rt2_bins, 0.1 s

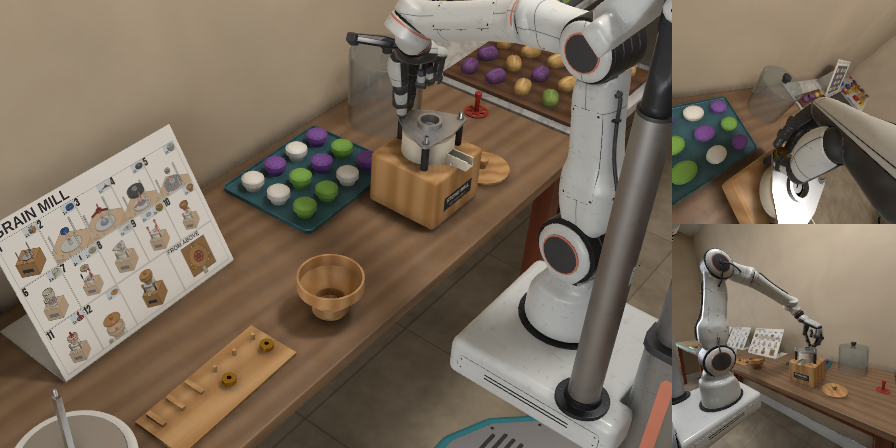R 575 -172 215, 1 1 -100, 50 -87 0, 13, tips 20 49 176, 35 83 178, 9 85 178, -14 58 85, -30 58 76. Base. Camera -418 1211 1275, 50 -59 -63, -76 -65 1

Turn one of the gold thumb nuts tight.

0 128 128 128 129 128 113 255 128 128 128 128 128 128 128 128 128 128 128 127 128 128 127 128 128 128
